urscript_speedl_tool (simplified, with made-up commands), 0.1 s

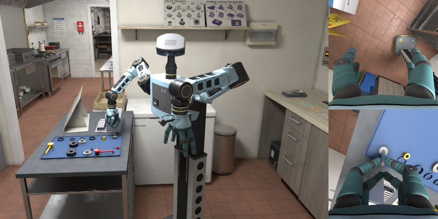R -363 723 1826, 0 100 0, -80 0 -59, 5, tips 19 -11 130, 19 10 131, -19 6 130, -19 -5 130. L 61 453 940, 0 100 0, -55 0 83, 112, tips 19 66 131, 19 -66 131, -19 -66 131, -19 66 131. Base. Camera 820, 0 31 95, 100 -1 0

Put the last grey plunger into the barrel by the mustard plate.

right: speedl(in_tool([-0.026, -0.011, -0.146, 0.00, 0.00, 0.00]), a=5)
right: rq_move(255)
right: set_thumb([0.000, 0.000, 0.000])
right: set_index([0.000, 0.000, 0.000])
right: set_middle([0.000, 0.000, 0.000])
right: set_ring([0.000, 0.000, 0.000])
left: speedl(in_tool([0.000, 0.000, 0.000, 0.00, 0.00, 0.00]), a=5)
left: rq_move(0)
left: set_thumb([0.000, 0.000, 0.000])
left: set_index([0.000, 0.000, 0.000])
left: set_middle([0.000, 0.000, 0.000])
left: set_ring([0.000, 0.000, 0.000])
set_base([0.000, 0.000, 0.00])
